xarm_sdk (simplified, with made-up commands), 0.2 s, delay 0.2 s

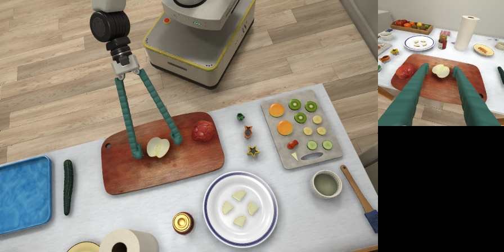R 939 373 52, 53 57 -62, 73 -68 0, 115. Camera 1111 717 937, -29 -29 -91, -47 87 -12
arm.set_servo_cartesian([938.6, 372.8, 52.5, 180.0, -51.3, 47.1])
arm.set_gripper_position(514)

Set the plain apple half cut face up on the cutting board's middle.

arm.set_servo_cartesian([921.0, 353.2, 104.4, 180.6, -52.1, 47.1])
arm.set_gripper_position(553)
